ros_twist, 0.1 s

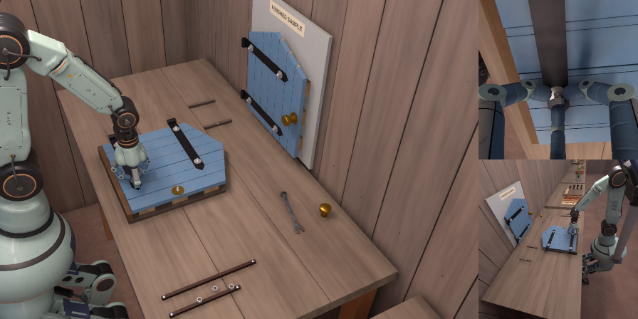R 265 -16 52, 0 0 -100, 82 -57 0, 18, tips 0 -18 132, 15 7 133, -15 8 133. Base. Camera 51 -1123 1070, 35 68 -65, 89 -45 2

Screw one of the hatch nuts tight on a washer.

twist: {linear: {x: 0.000, y: 0.000, z: 0.000}, angular: {x: 0.00, y: 0.00, z: 0.00}}
gripper: {position: 0.022}
thumb: {thumb_x: 0.000, thumb_y: 0.015, thumb_z: -0.008}
index: {index_x: -0.010, index_y: 0.005, index_z: -0.010}
middle: {middle_x: 0.013, middle_y: 0.000, middle_z: 0.000}
cmd_vel: {linear: {x: 0.000, y: 0.000}, angular: {z: 0.00}}
